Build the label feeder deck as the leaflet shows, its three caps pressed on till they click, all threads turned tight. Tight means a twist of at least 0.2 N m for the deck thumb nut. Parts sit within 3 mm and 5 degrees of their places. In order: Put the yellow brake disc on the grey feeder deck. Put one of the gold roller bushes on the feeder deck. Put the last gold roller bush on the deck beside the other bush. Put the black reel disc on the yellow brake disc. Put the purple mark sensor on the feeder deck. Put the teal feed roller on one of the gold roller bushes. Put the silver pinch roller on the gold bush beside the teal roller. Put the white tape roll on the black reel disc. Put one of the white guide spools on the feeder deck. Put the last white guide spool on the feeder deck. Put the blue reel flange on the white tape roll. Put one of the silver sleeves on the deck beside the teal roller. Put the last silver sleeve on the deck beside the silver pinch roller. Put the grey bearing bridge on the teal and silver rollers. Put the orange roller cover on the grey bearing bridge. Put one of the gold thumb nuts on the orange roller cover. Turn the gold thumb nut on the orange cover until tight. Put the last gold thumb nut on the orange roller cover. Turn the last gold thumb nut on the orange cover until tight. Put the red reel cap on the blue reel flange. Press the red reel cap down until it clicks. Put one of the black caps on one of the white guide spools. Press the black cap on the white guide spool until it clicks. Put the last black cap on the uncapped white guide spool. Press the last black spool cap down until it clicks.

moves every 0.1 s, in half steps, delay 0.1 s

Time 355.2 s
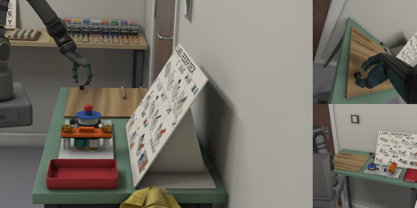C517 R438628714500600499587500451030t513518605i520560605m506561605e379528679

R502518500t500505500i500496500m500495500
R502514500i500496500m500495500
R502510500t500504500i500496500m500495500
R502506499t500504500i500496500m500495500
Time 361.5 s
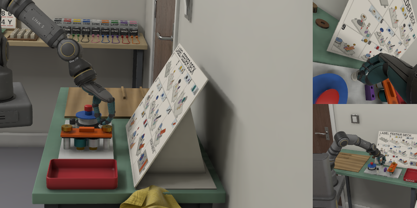C517 R469624596500600500587500450009t513528604i520550605m505549605e381537630

hold
Rt500505499i500498500m500497499
Rt500499500i500499500m500500499
Ri500501500m500501500
Rt500498500i500502500m500502500
Rt500498500i500503500m500502500
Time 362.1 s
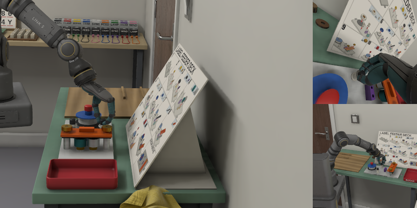C517 R469624596500600500587500450011t513527604i520550605m505550605e381538630

Rt500497500i500503500m500503500
Rt500492500i500509500m500511500
Rt500489500i500512500m500514500
Rm500511500
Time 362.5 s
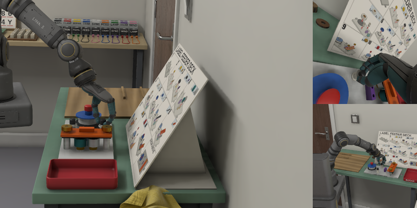C517 R468624596500600500587500450020t513523604i520555605m505555605e381538630

Rm500505500
hold
hold
R504488499
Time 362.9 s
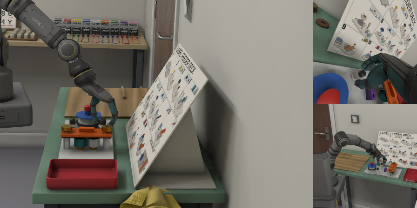C517 R468624596500600500587500450038t513514604i520565605m505565605e381538630

R507468497
R519458490
R538466480
R542486477
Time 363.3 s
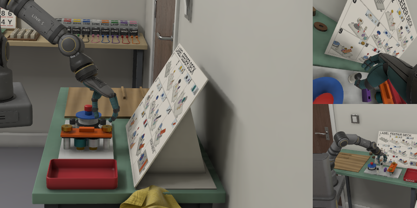C517 R469621595500600500587500450039t513514604i520565605m505565605e380537630

R531502483
R514514493
R504520501
R501524502
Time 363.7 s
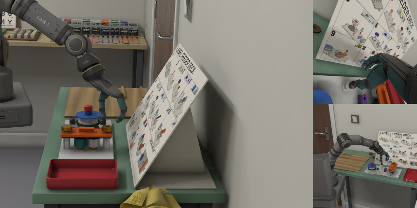C517 R475620592500600501587500450039t513514604i520565605m505565605e383541626

R500526500
R500530500
hold
hold
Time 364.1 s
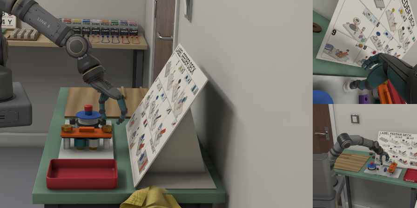C517 R475621592500600501587500451039t512514604i520565605m505565605e384541626

Rt501499501
Rt501499502
hold
R498524500t501502501i500497500m500497500
R498506500t501504501i500495500m500495500
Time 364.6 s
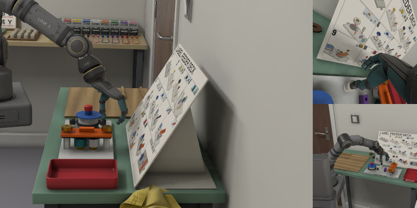C517 R475621593499600501587501451039t512514604i520565605m505565605e384542625

R494488501t501504500i500495500
R477486511t501504500i500495500m500495500
R458488523t501505500i500495500m500495500
R459504525i500495500m500495500
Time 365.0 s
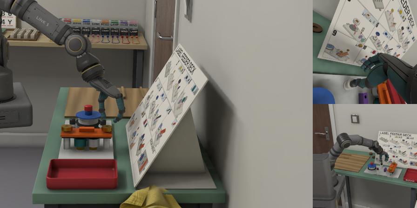C517 R474620593499600501587501450030t512517604i520560605m505560605e383540627

R475518517t500504500i500495500m500495500
R492526506t500504500i500495500m500495500
R500526502t500504500i500495500m500495500
Rt500504500i500495500m500495500
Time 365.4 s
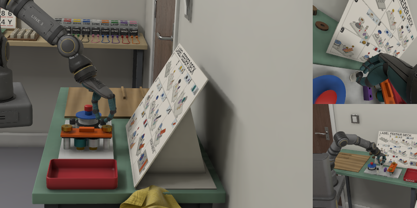C517 R469622596500600500587500450018t513523604i520553605m505553605e380537630

R502508500t500504500i500495500m501500500
Rt500505500i500498500m500501500
Rt500505500i500500499
Rt500502499i499497499m500497499
Rt500505498i499494498m500495498
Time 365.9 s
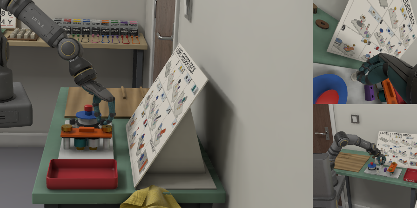C517 R469624596500600500587500450012t513526605i520550606m506553605e381538630

Rt501509497i499492498m500493498
Rt501510497
hold
R500498500
Rt501508498i498495499m499496498
Rt500506498i498496498
Ri499496498
Rt500507498i499495498
Rt501508498
Rt501509497i499494498
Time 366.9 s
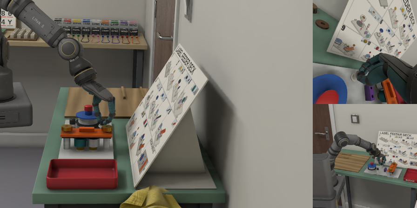C517 R469624596500600500587500450010t513527604i520549605m505551605e381538630

Rt500505499i499497499m500498499
R500498500t500499500i500500499m500499500
Ri500501500m500501500
Rt500498500i500502500m500502500
Rt500498500i500502500m500502500
Rt500497500i500503500m500503500
Rt500492500i500511500m500508500
Rt500487500i500515500m500513500
Rt500485500i499516500m500515500
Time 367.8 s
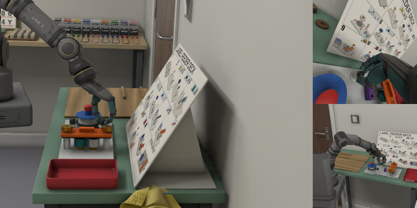C517 R469623596500600500587500450024t513520604i521557605m505558605e381538630

Rt500490500
hold
hold
hold
hold
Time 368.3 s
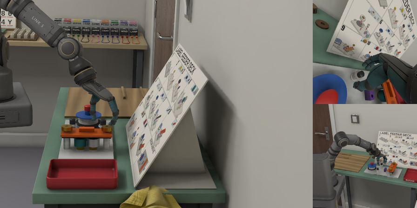C517 R469623596500600500587500450049t513508604i520570605m505570605e381538630

R502488500
R501466502
R498436500
R488412497
R470400489
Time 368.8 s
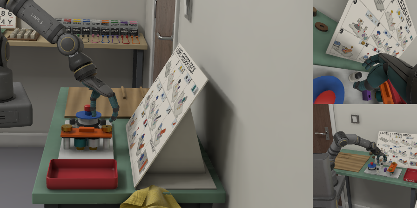C517 R469619596500600500587500450050t513508604i520570605m505570605e379537631

R447400479
R425410470
R408422464
R407438466
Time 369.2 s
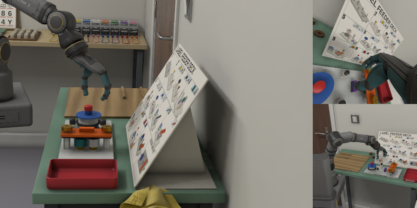C517 R461602593500600500587500450050t513508604i520570605m505571605e369534635

R423452471
R447470481
R474484490
hold
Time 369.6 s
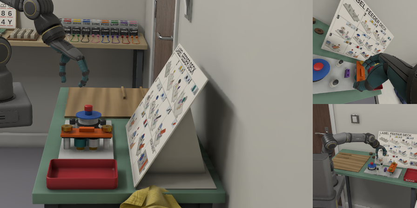C517 R447593588500600500587500451050t513508604i520570605m505571605e357534638

hold
hold
hold
hold
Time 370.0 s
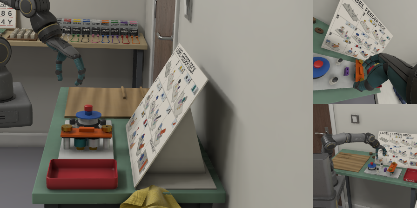C517 R446593587500600500587500451050t513508604i520570605m505571605e356534638

hold
hold
hold
hold
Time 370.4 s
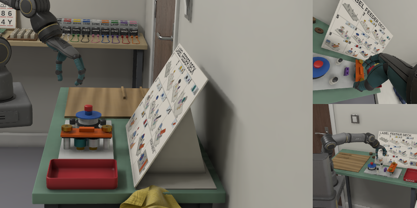C517 R446593587500600500587500450050t513508604i520570605m505571605e356534638

hold
hold
hold
hold
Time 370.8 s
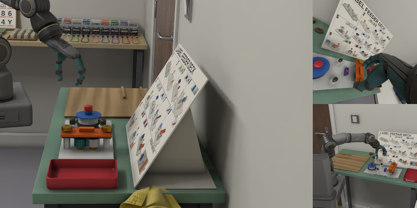C517 R446593587500600500587500450050t513508604i520570605m505571605e356534638

done
